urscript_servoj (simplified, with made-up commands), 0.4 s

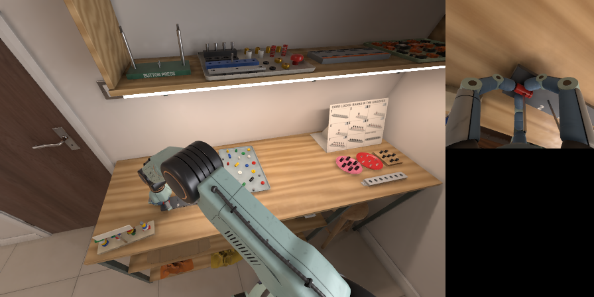R joints -40 61 73 -2 41 129, 465 414 16, 1 5 -100, 5 -100 -4, 19, tips 0 -17 131, 15 8 131, -15 8 132. Torso joints 320. Base. Camera 48 197 774, 70 -11 -71, -16 -99 0
servoj([-0.7046, 1.0707, 1.2672, -0.0327, 0.7083, 2.2471])
rq_move(222)
set_thumb([0.000, -0.017, 0.131])
set_index([0.015, 0.008, 0.131])
set_middle([-0.015, 0.008, 0.132])
set_torso([0.320])
set_base([0.000, 0.000, 0.0000])

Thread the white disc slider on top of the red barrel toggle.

rq_move(207)
set_thumb([0.000, -0.022, 0.132])
set_index([0.019, 0.010, 0.133])
set_middle([-0.018, 0.010, 0.133])
